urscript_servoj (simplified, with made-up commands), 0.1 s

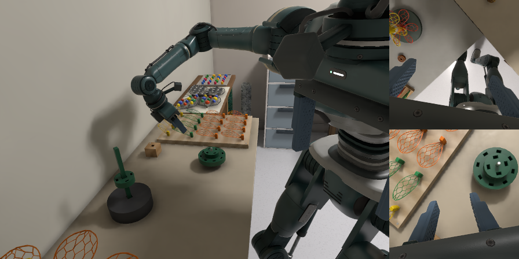R joints 95 63 -113 96 99 -100 17, 360 -387 118, -48 -14 -87, -26 96 -1, 47. L joints -10 133 32 127 134 -78 48, 312 236 345, 0 0 -100, -1 -100 0, 110. Torso joints 435. Base. Camera 512 404 518, -23 -86 -46, -95 30 -9
right: servoj([1.6513, 1.0913, -1.9713, 1.6720, 1.7212, -1.7395, 0.2954])
right: rq_move(145)
left: servoj([-0.1736, 2.3167, 0.5638, 2.2185, 2.3389, -1.3534, 0.8392])
left: rq_move(0)
set_torso([0.435])
set_base([0.000, 0.000, 0.0000])

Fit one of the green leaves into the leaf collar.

right: servoj([1.6154, 1.2415, -1.9576, 1.5910, 1.7830, -1.7063, 0.4120])
set_base([0.000, 0.000, -0.0003])
